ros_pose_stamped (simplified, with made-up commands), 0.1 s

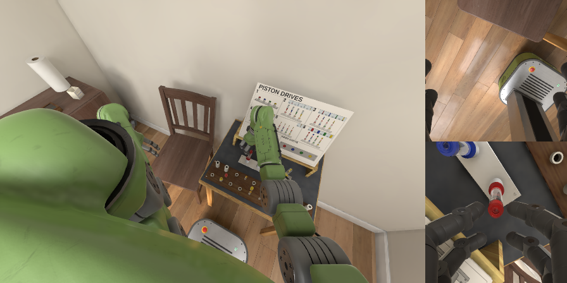R 560 60 120, -1 0 -100, -83 55 0, 22, tips 18 -19 147, 18 19 146, -18 18 146, -18 -19 146. L 259 504 184, 0 0 -100, 51 -86 0, 126, tips 18 74 147, 18 -74 147, -18 -74 147, -18 74 147. Base. Camera 95 35 831, 49 26 -84, 47 -88 0
right_pose: {position: {x: 0.5595, y: 0.0601, z: 0.1202}, orientation: {x: 0.473, y: -0.881, z: -0.002, w: 0.002}}
right_gripper: {position: 0.0215}
right_thumb: {thumb_x: 0.0184, thumb_y: -0.0186, thumb_z: 0.1466}
right_index: {index_x: 0.0184, index_y: 0.0189, index_z: 0.1464}
right_middle: {middle_x: -0.0184, middle_y: 0.0183, middle_z: 0.1461}
right_ring: {ring_x: -0.0184, ring_y: -0.0188, ring_z: 0.1462}
left_pose: {position: {x: 0.2587, y: 0.5045, z: 0.1845}, orientation: {x: 0.965, y: 0.263, z: 0.001, w: 0.001}}
left_gripper: {position: 0.1261}
left_thumb: {thumb_x: 0.0184, thumb_y: 0.0740, thumb_z: 0.1466}
left_index: {index_x: 0.0184, index_y: -0.0741, index_z: 0.1465}
left_middle: {middle_x: -0.0184, middle_y: -0.0741, middle_z: 0.1465}
left_ring: {ring_x: -0.0184, ring_y: 0.0741, ring_z: 0.1465}
base: {forward: 0.0000, left: 0.0000, turn_left: 0.000}

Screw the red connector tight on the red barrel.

right_pose: {position: {x: 0.5501, y: 0.0631, z: 0.1201}, orientation: {x: 0.682, y: -0.732, z: -0.001, w: 0.001}}
right_thumb: {thumb_x: 0.0184, thumb_y: -0.0188, thumb_z: 0.1462}
right_index: {index_x: 0.0184, index_y: 0.0193, index_z: 0.1463}
right_middle: {middle_x: -0.0184, middle_y: 0.0181, middle_z: 0.1461}
right_ring: {ring_x: -0.0184, ring_y: -0.0183, ring_z: 0.1462}
left_pose: {position: {x: 0.2588, y: 0.5046, z: 0.1844}, orientation: {x: 0.965, y: 0.262, z: 0.001, w: 0.001}}
base: {forward: -0.0001, left: 0.0000, turn_left: 0.000}
